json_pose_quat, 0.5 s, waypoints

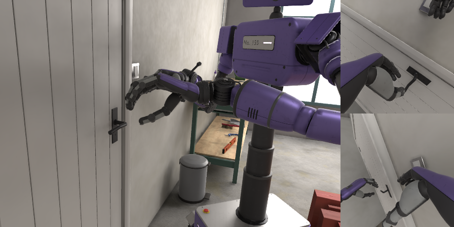R 627 -59 1105, 33 85 -41, 92 -18 35, 168, tips 26 -18 216, 37 182 218, 7 183 219, -22 184 213, -49 181 180. L 836 260 1087, 76 -5 -65, -56 45 -69, 45, tips 26 -46 218, 36 -117 220, 7 -118 219, -22 -119 213, -49 -123 191. Camera 1042 1206 1347, -32 -91 -26, -95 32 5
{"right": {"position": [0.627, -0.059, 1.105], "rotation": [0.215, -0.586, -0.602, -0.498], "gripper": 0.168, "thumb": [0.026, -0.018, 0.216], "index": [0.037, 0.182, 0.218], "middle": [0.007, 0.183, 0.219], "ring": [-0.022, 0.184, 0.213], "little": [-0.049, 0.181, 0.180]}, "left": {"position": [0.836, 0.260, 1.087], "rotation": [0.347, -0.467, 0.778, -0.237], "gripper": 0.045, "thumb": [0.026, -0.046, 0.218], "index": [0.036, -0.117, 0.220], "middle": [0.007, -0.118, 0.219], "ring": [-0.022, -0.119, 0.213], "little": [-0.049, -0.123, 0.191]}}

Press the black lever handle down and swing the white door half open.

{"left": {"position": [0.872, 0.253, 1.057], "rotation": [0.347, -0.467, 0.778, -0.238], "gripper": 0.039, "thumb": [0.026, -0.051, 0.218], "index": [0.036, -0.113, 0.220], "middle": [0.007, -0.113, 0.219], "ring": [-0.022, -0.114, 0.213], "little": [-0.048, -0.118, 0.191]}}
